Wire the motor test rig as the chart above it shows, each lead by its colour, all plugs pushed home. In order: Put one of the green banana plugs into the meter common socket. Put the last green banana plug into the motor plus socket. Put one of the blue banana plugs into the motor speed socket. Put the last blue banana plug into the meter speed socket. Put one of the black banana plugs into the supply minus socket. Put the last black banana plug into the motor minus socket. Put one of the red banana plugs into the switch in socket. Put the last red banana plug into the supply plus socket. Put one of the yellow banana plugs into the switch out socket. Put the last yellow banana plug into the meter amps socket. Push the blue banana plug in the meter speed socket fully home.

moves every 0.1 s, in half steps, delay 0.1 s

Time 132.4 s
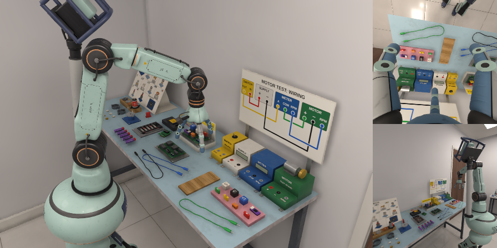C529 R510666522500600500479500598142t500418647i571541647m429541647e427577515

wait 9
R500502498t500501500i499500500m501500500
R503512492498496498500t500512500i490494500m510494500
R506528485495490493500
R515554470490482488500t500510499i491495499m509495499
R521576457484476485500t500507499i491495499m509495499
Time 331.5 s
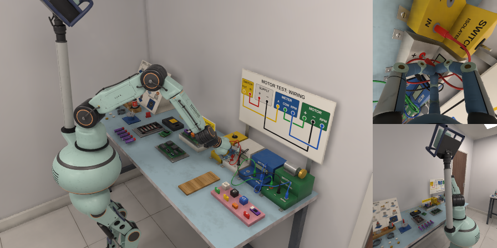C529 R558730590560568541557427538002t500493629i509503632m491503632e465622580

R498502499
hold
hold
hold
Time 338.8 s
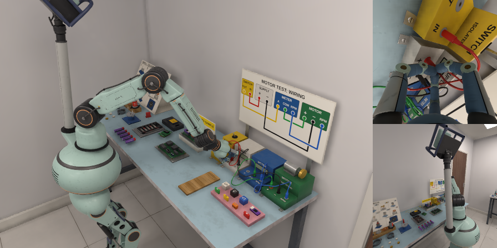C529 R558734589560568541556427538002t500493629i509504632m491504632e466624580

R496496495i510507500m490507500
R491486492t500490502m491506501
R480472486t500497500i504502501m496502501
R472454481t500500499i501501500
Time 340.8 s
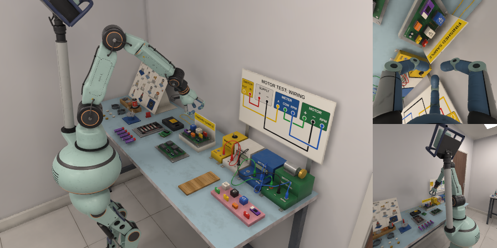C529 R510690645539587531560451563026t500479632i518511632m482511632e419583606

R447496617495492509500
R453504619492492509500
R462516619492494509500
R469528623495494509500
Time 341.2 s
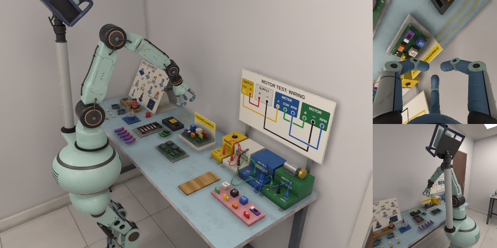C529 R500691670532591527560459569026t500479632i518511632m482511632e420585615

R479540620495492509500
R487550617495492509500
R492558616495492509500
R495560615495492509500
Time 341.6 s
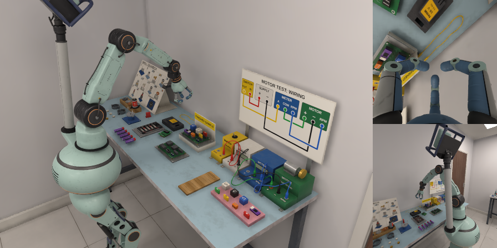C529 R497701696524594524558466574026t500479632i518511632m482511632e428596631

R496560614495494509500
R496560614496492507500
R494560613496492507500
R496564609498494508500
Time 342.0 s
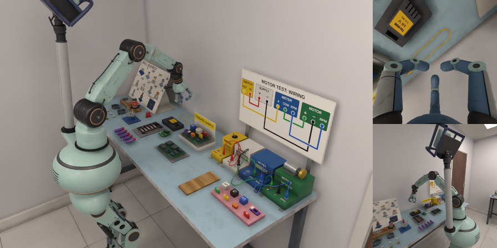C529 R495714721517596520556473578026t500479632i518511632m482511632e435614649

R500574591499494506500
R504582568498496503500
R509584540
R510580518502498501500
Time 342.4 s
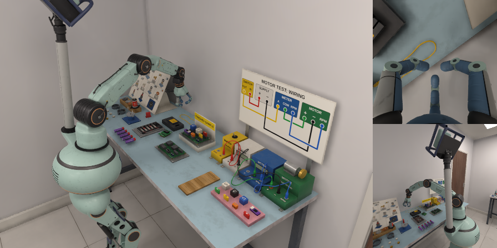C529 R496732736513597518555477581026t500479632i518511632m482511632e439637661

R510558506
R508536502
R502518501
R500506500
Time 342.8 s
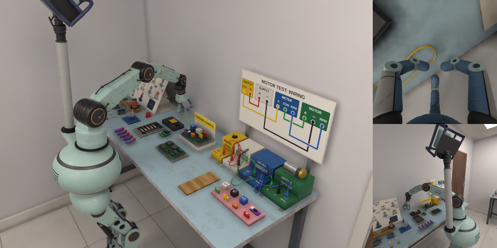C529 R497741737513597519554477581026t500479632i518511632m482511632e440644662

hold
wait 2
R502502501
R502506501
R502508504
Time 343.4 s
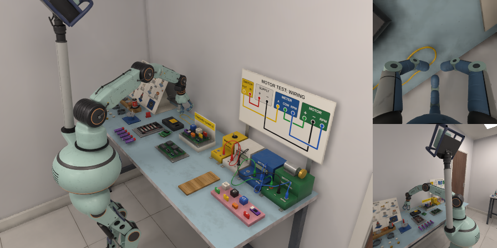C529 R497741737513597520554477581026t500479632i518511632m482511632e440644662

R502510504
R502512504
R502512504501500498500
R502510504
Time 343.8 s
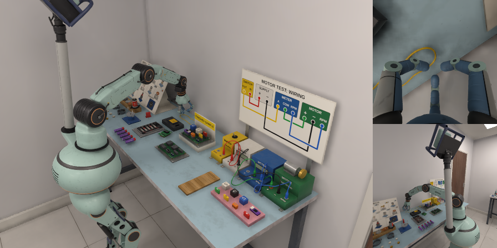C529 R498743738513597520554477581026t500479632i518511632m482511632e441647663

R501510505
R501510505
R502512504
R503510502
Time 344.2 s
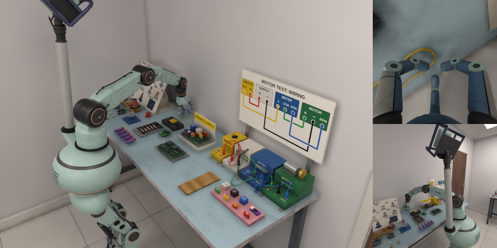C529 R498746739513597520554476581026t500479632i518511632m482511632e441650663

R502510501
R500512500
R500512500
R500512500
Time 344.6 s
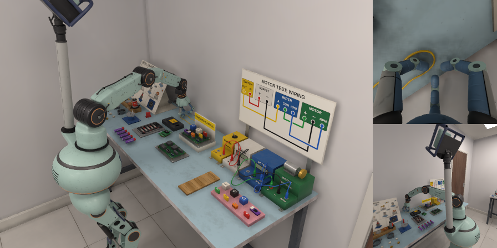C529 R498748739513597520554476581026t500479632i518511632m482511632e441652664

R500512500
R500510500
R500500500
Rt500499501
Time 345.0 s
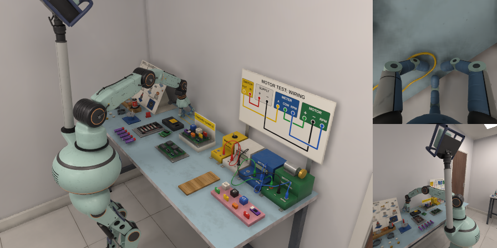C529 R498749739513597520554476581025t500480632i518511632m482511632e441653664

hold
hold
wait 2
R497500505501502498500
R493500512505502496500
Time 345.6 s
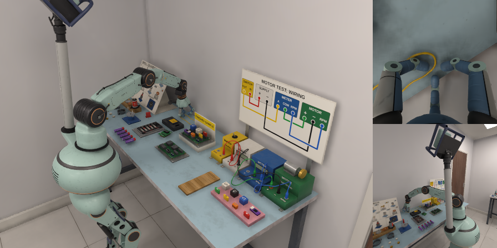C529 R498749739514597520554476581026t500479632i518511632m482511632e441652664

R483500520507500495500
R478502526507500495500
R477502531507500495500t500499500
R476502532506500497500t500499501
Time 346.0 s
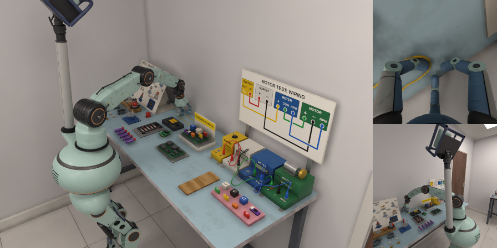C529 R495748744517596524554470579025t500480632i518511632m482511632e438650666

R481490528
R486474520500498500500t500499501
R499452495492492498500
R510440467485484494500
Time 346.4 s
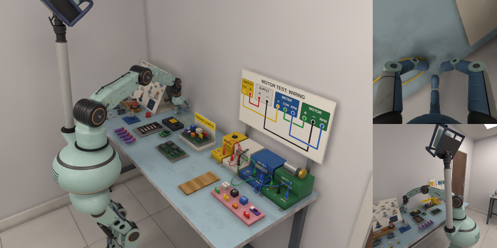C529 R492745749518595525552469580026t500478633i518511632m482511632e436648666

R525452434471468490500t500501499
R532470410461456487500
R535482400456450488500
R537482397452446491500
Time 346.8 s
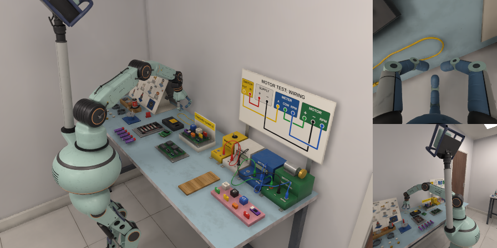C529 R497735733521597509527486595026t500479632i518511632m482511632e437638662

R536482398452448495500
R536484396448448497500
R538496399448448502500
R538512408449450505500
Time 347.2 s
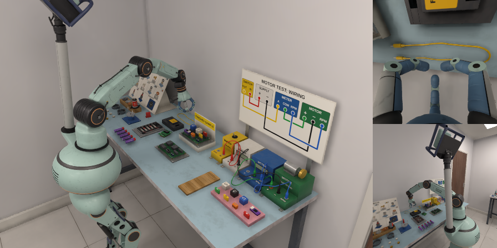C529 R505732710526595483488521597026t500479632i518511632m482511632e440635659

R538530423451454508500
R535542437454458510500
R524542459465470508500
R515528479479482504500
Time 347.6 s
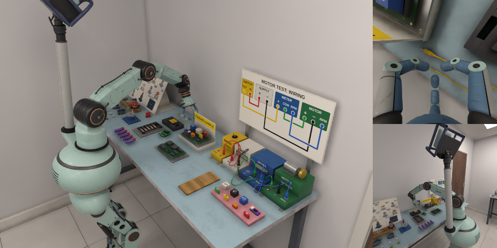C529 R513738693529587461456548576026t500479632i518511632m482511632e444645660

R506514490
R503506495
hold
hold
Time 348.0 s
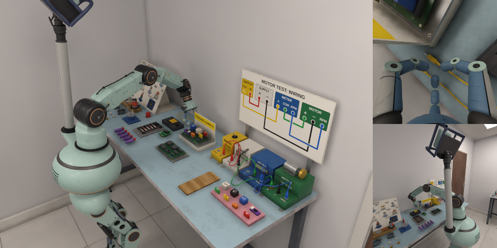C529 R514741691530585457452552571026t500479632i518511632m482511632e445647660

hold
R501502498500498500500
R502506497498496499500
R505508496498496499500
R505508496500494500500
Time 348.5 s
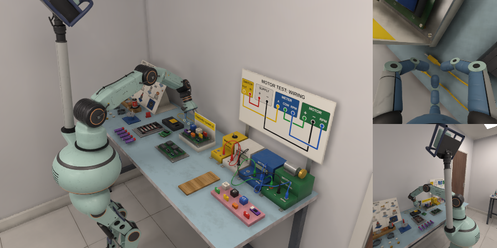C529 R514742691531585457451553569026t500479632i518511632m482511632e445648660

R506508494500494500500
R506508494500494500500
R505508496500494500500
R505506496500494500500
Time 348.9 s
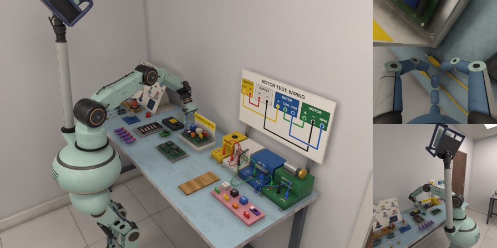C529 R516744690533585458448553567026t500479632i518511632m482511632e445647659

R505508496
R506508494500494500500
R505508496
R502508497
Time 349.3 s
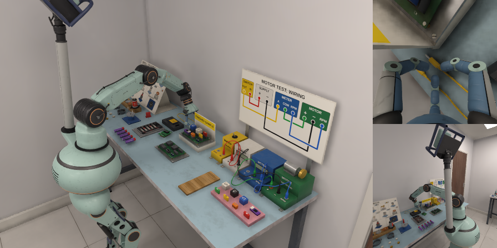C529 R517745689534585460445553565026t500479632i518511632m482511632e446647659

R502508497
R504508498
R504508498
R502508497
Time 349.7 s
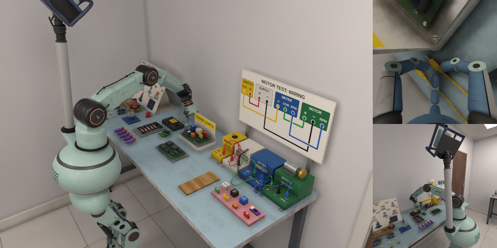C529 R518747688534585460445553565026t500479632i518511632m482511632e446648658

R501508498
R500508500
R500510500
R500510500
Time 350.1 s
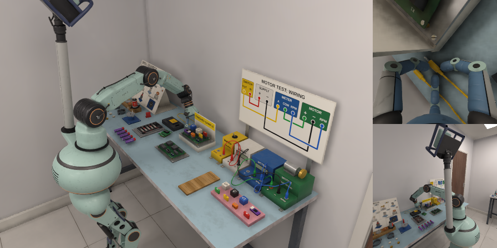C529 R518748688534585460445553565025t500479632i518510632m482510632e446649659

R500498500i500501501
R501498498m499501501
Rm499501501
hold
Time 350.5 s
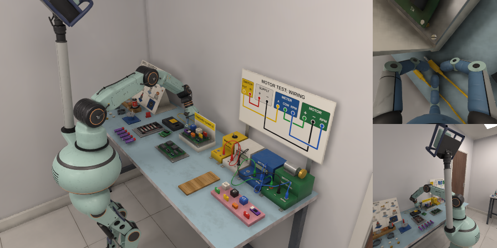C529 R518748688534585460445553565025t500479632i518510632m482510632e446649658

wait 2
R499502502t500505500i496498500m504498500
hold
R499504502i496498500m504498500
Rt500503500i496498500m504498500
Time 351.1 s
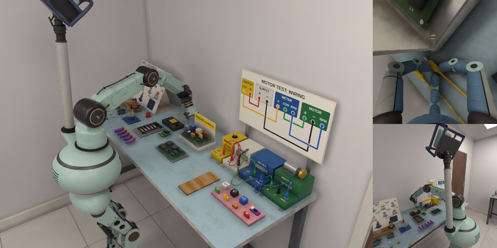C529 R518749688534585460445553565017t500484632i514508632m485508632e446649659

R500504500t500503500i496498500m504498500
Rt500504500i496498500m504498500
Rt500499500i498499500m504498500
Ri500501500m504498500
Rt500501499i497499498m502499498
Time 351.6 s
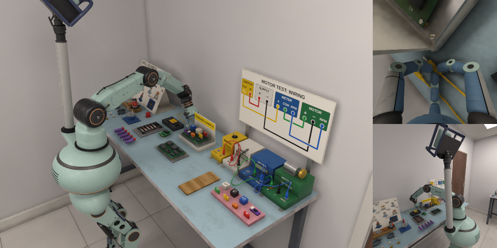C529 R517749688534585460445553565011t500485632i512506633m489505633e446649659

Rt500504498i495498496m504498496
hold
R500498500t500502499i495498497
R499490502t500501500i496498498
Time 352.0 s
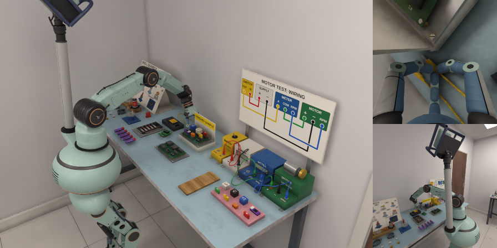C529 R517749688534585460445553565007t500488630i510505631m490505632e446649659

R496476507m504499498
R491462511t500501500i496498498m505499497
R490450517504498498500i496499498
R488444521506498497500
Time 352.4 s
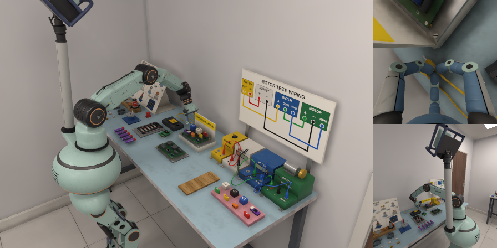C529 R516741690535585461445553565006t500489630i510505631m491505631e444643659

R488440521507498495500
R491436520507496495500t500502499i495498497m505498497
R493424519509496496500
R494412518509498496500t500502500
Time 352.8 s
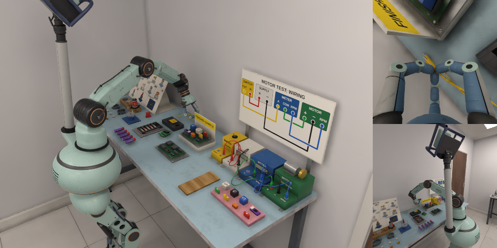C529 R514727695539586467445550567005t500490630i510504632m491505631e440632657

R494400518509496496500
R495392520512496495500
R495388520513496494500i494498497
R496382519514496492500
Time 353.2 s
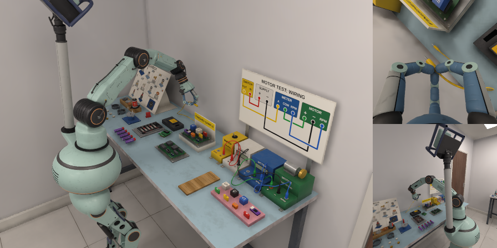C529 R513704700544587476445547570005t500490630i510505632m491505632e435618651

R500380512514494492500
R505380507514494492500m506497497
R510376503515494490500t500502500
R512378500515496490500
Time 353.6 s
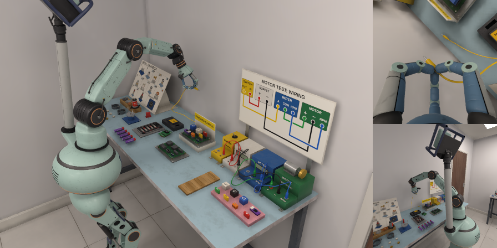C529 R514677702550585488445543572005t500490631i510505632m491505633e429605644

R513376498515496490500i494497496m506497496
R515374497515494490500t500502499
R517376494515494490500
R517376491515494490500
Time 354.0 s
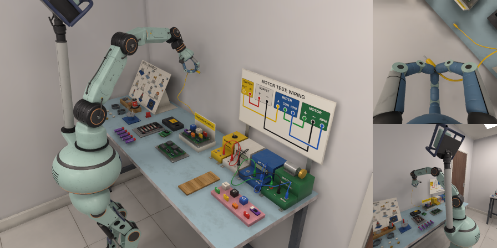C529 R517650701557582499445538574005t500490631i510505633m491505633e425597636

R512378484515496490500
R504382477514496492500
R488394465514498496500
R473412454511502502500
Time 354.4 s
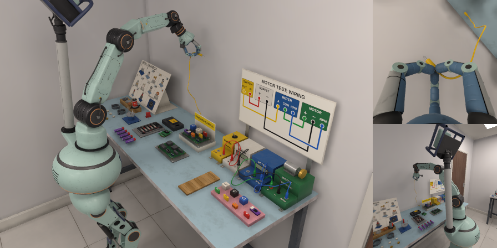C529 R518625697561579510445533577004t500491630i510504633m491505633e421590628

R464428446509502505500t500503499i492497495m508496495
R461436444508502507500i491496494m508496494
R461442440508504510500i492496494
R465446438508504510500t500502500i491497494m509496494
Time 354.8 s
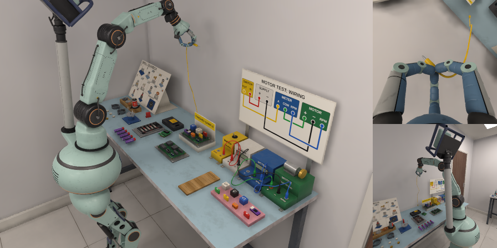C529 R509610685557581514445525580002t500493629i509503633m491504633e413583618

R461452424506506513500i492497495m508497495
R456462414504506516500t500501500i493498495m507497495
R450478403503508518500i492498495
R450492396501510522500t500502499i491497494m508497494
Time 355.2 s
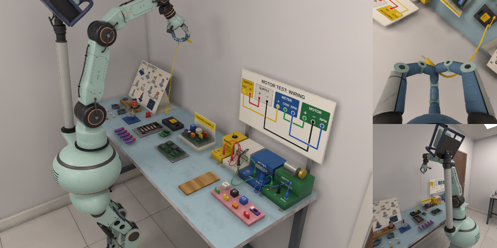C529 R500602667549586515447516583002t500493630i509503633m491504633e404578606

R452500393500510523500m509496494
R457502391500510523500t500503499i490496493m510496493
R463504390499510522500
R467506386499512522500
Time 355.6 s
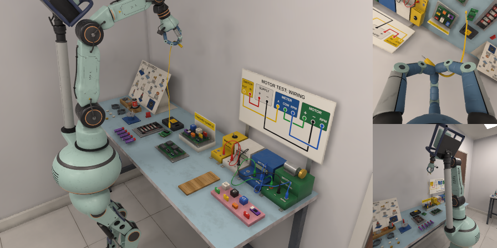C529 R489603643536592513451507587001t500493630i509503633m491504633e394575598

R472508382498512520500
R477510382499512518500
R482512380497512517500
R486512378495510516500
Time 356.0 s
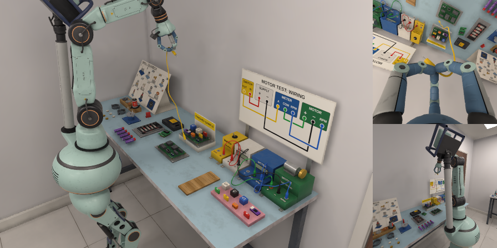C529 R483605617524596511458500591001t500493630i509503633m492504633e388575596

R488510379496510511500
R489512377497512510500
R486512378497512510500
R487512376496512507500
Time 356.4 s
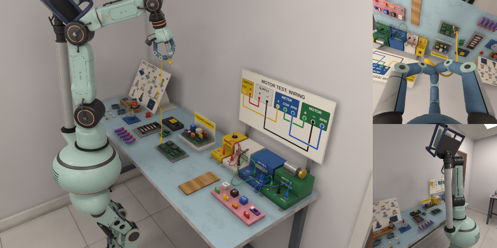C529 R479607591517598508465498594001t500493630i509503633m492504633e387575598

R489512385495512504500
R488512393495510504500
R491510413496508502500
R495508430496508502500
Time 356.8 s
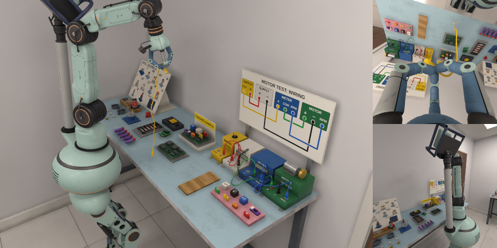C529 R477609569516599506472498596001t500493630i509503633m492504633e391575598

R495506441497506501500
R494506443497506501500t500501500i492498495m507497495
R494506448498506499500
R494504450498506499500
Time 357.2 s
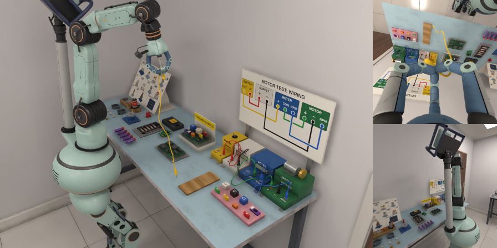C529 R475610557516599505476499597001t500493630i509503633m491504633e394575596

R496504463
R497502477498502499500
R499500490
R499500497
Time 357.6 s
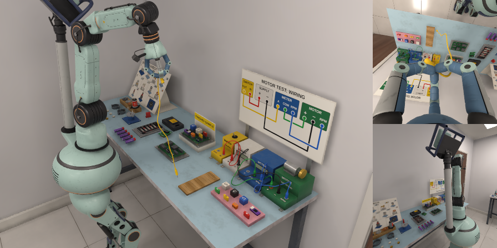C529 R474611551517598504478500598001t500493630i509503633m491504633e395575595

hold
hold
hold
hold
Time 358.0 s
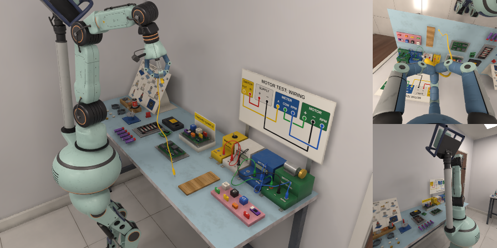C529 R474611551517599503478500598001t500493630i509503633m491504633e395575595

hold
hold
hold
hold
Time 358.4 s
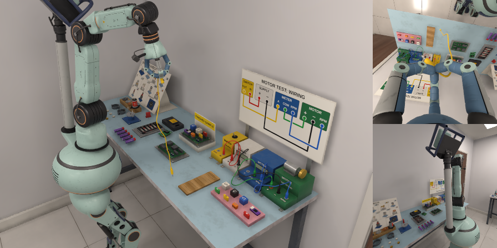C529 R474611551517599503478500598001t500493630i509503633m491504633e395575595

hold
hold
hold
hold
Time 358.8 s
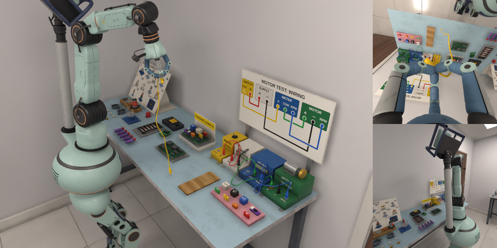C529 R474611551517599503478500598001t500493630i509503633m491504633e395575595

hold
hold
hold
hold
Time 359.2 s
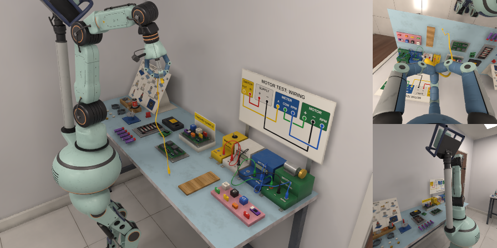C529 R474611551517599503478500598001t500493630i509503633m491504633e395575595

hold
hold
hold
hold
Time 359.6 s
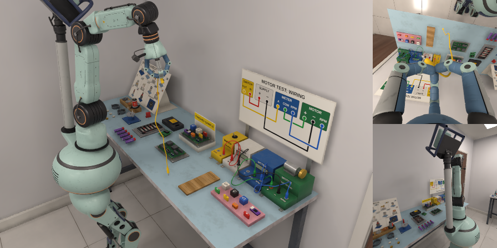C529 R474611551517599503478500598001t500493630i509503633m491504633e395575595

hold
hold
hold
hold
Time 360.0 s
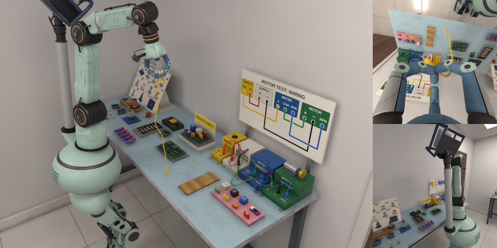C529 R474611551517599503478500598001t500493630i509503633m491504633e395575595

hold
hold
hold
hold
